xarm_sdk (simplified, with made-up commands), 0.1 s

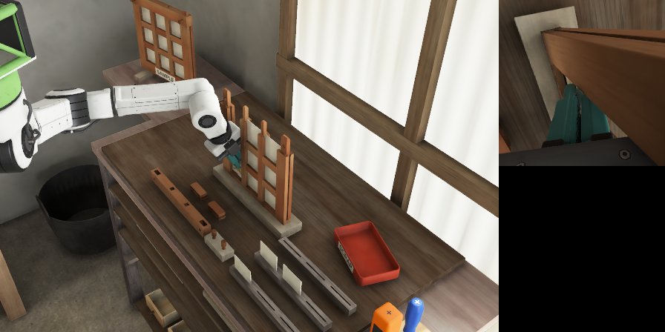R 910 -144 952, 38 -17 -91, 83 -37 42, 8. Base. Camera -144 -819 1980, 66 40 -64, 51 -86 0
arm.set_servo_cartesian([909.6, -144.0, 952.0, 155.3, 0.2, 66.1])
arm.set_gripper_position(70)
base.move(0.0, 0.0, 0.0)

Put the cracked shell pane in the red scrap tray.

arm.set_servo_cartesian([910.7, -144.4, 951.8, 154.9, 0.2, 66.1])
arm.set_gripper_position(64)
base.move(0.1, 0.0, 0.0)
